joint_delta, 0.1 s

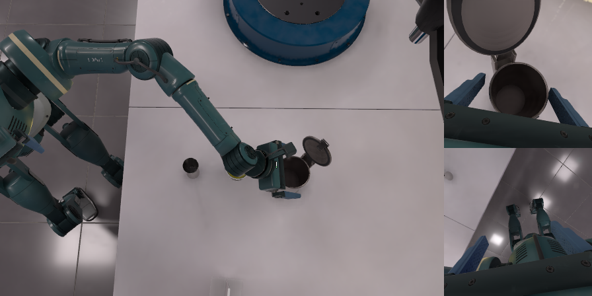R joints 148 7 -95 85 -33 98 -101, 286 40 334, 0 0 -100, 0 -100 0, 110. L joints -63 144 38 55 -94 53 -108, 685 498 117, 49 51 -71, 73 -68 2, 110. Torso joints 369. Camera 695 222 1054, -19 20 -96, 70 71 0

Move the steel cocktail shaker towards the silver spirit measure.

R500500500500500500500500 L484504501480504489493500
